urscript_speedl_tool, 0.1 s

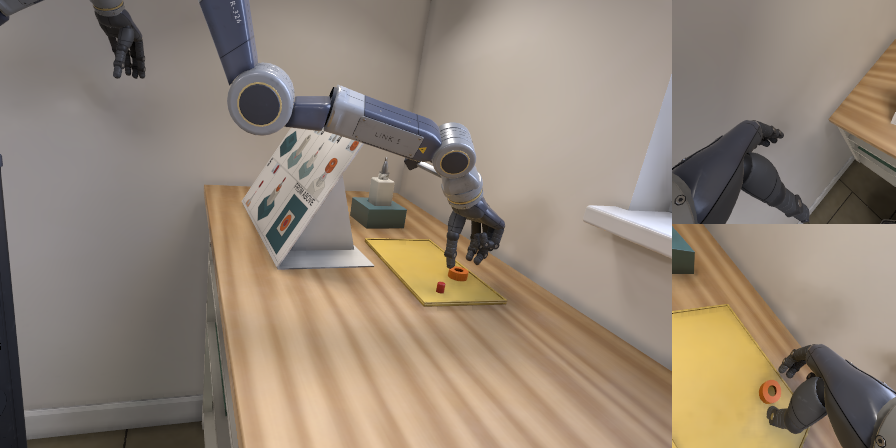R 274 298 820, 0 100 0, 79 0 61, 51, tips 15 14 124, 24 80 125, 6 81 125, -10 40 66, -22 39 60. L -463 53 1115, 0 100 0, -1 0 -100, 96, tips 15 12 123, 21 -106 124, 4 -106 125, -13 -107 122, -28 -104 102. Base. Camera 1184, 4 30 95, 99 -12 0

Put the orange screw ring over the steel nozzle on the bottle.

speedl(in_tool([0.009, -0.002, 0.039, 0.00, 0.00, 0.00]), a=5) # right
rq_move(124) # right
set_thumb([-0.001, 0.020, 0.000]) # right
set_index([0.000, -0.012, 0.000]) # right
set_middle([0.000, 0.000, 0.000]) # right
set_ring([0.000, 0.000, 0.000]) # right
set_little([0.000, 0.000, 0.000]) # right
speedl(in_tool([0.000, 0.000, 0.000, 0.00, 0.00, 0.00]), a=5) # left
rq_move(0) # left
set_thumb([0.000, 0.000, 0.000]) # left
set_index([0.000, 0.000, 0.000]) # left
set_middle([0.000, 0.000, 0.000]) # left
set_ring([0.000, 0.000, 0.000]) # left
set_little([0.000, 0.000, 0.000]) # left
set_base([0.000, 0.000, 0.00])
